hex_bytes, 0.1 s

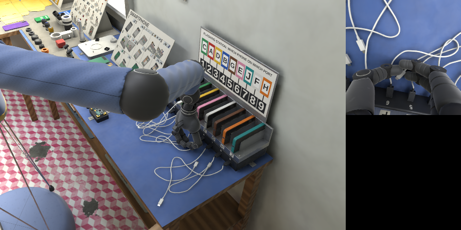R 71 993 945, 0 100 -2, -70 1 71, 0, tips 0 -12 159, 15 -1 158, -15 14 161. Base. Camera 1001, 1 66 75, 100 -1 0

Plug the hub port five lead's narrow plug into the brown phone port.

82680180A8007FE78FFFF800800800800800800800800800800800800
